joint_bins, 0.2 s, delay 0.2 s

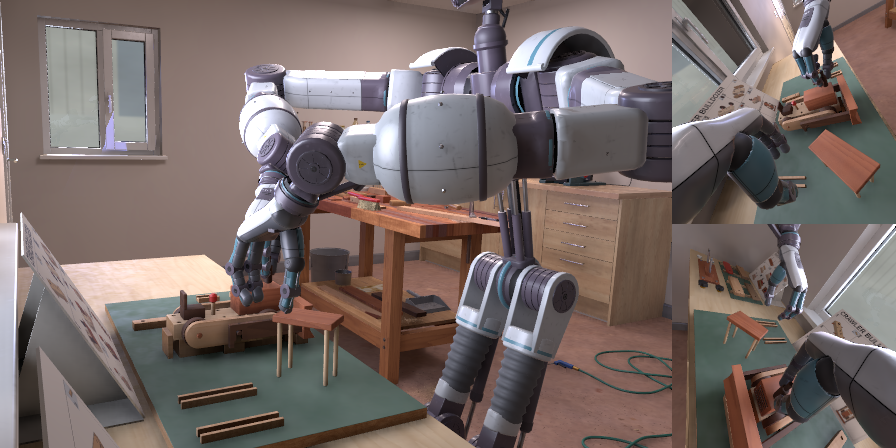R joints 106 43 -117 120 45 -37 57, 584 -12 165, 3 6 -100, 71 70 6, 5, tips 21 39 153, 24 75 155, 9 54 89. L joints 82 58 -80 99 97 -52 -32, 677 232 179, 0 1 -100, -43 90 1, 51, tips 21 -23 153, 33 -94 155, 9 -94 155. Torso joints 546. Base. Camera 1010 1079 437, -46 -87 -15, -89 46 3

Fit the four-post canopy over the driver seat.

143 130 125 131 145 129 121 27 128 128 128 128 128 128 128 128 129 123 134 126 148 97 133 172 180 128 133 128 128 122 128 128 122 128 128 128 128 128
